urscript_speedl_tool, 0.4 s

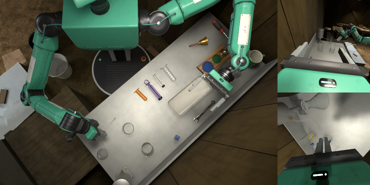R -184 959 -35, 54 80 -26, -56 58 59, 7. L 266 772 117, -70 18 -69, -69 4 72, 110. Camera 1091, 0 98 18, 100 0 0

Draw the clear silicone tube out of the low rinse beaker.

speedl(in_tool([0.035, 0.099, 0.122, -0.06, -0.14, -0.40]), a=5) # right
rq_move(241) # right
speedl(in_tool([0.000, 0.000, 0.000, 0.00, 0.00, 0.00]), a=5) # left
rq_move(0) # left
